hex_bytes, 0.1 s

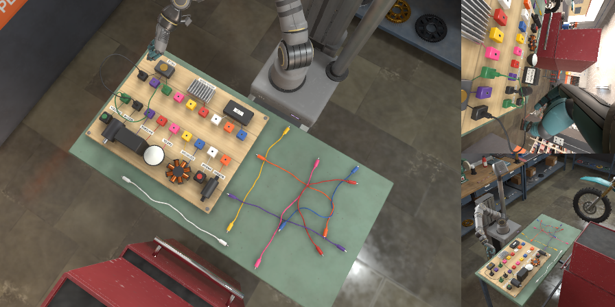R -277 976 600, -72 70 1, -2 0 -100, 17, tips 13 19 104, 13 60 105, 6 37 63. Base. Camera 1159, 0 97 24, 100 0 0

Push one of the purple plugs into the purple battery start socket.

7F88357F67D7802802CAD800800800800800800800800800800800800
